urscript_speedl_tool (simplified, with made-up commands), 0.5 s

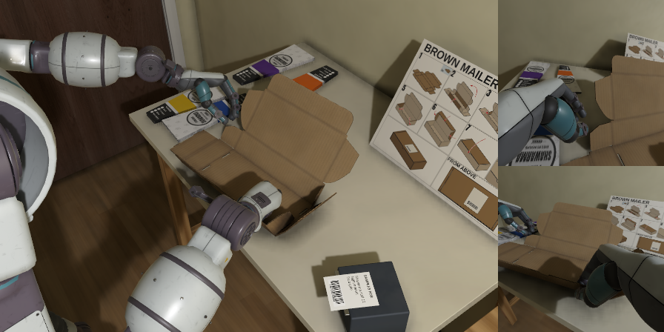R -52 935 856, -17 90 40, 75 -14 65, 0, tips 20 45 153, 26 62 153, 6 66 153. L -120 914 1213, 44 74 -51, -76 0 -65, 13, tips 22 -41 153, 30 -75 154, 5 -74 154. Base. Camera 1762, -5 67 74, 100 7 0

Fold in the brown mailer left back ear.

right: speedl(in_tool([0.000, 0.000, 0.000, 0.00, 0.00, 0.00]), a=5)
right: rq_move(255)
right: set_thumb([0.001, 0.001, -0.002])
right: set_index([0.000, -0.002, -0.003])
right: set_middle([0.000, 0.001, 0.002])
left: speedl(in_tool([-0.001, 0.000, -0.002, 0.00, 0.00, 0.00]), a=5)
left: rq_move(228)
left: set_thumb([0.000, 0.000, 0.000])
left: set_index([0.000, 0.000, 0.000])
left: set_middle([0.000, 0.000, 0.000])
set_base([0.000, 0.000, 0.000])
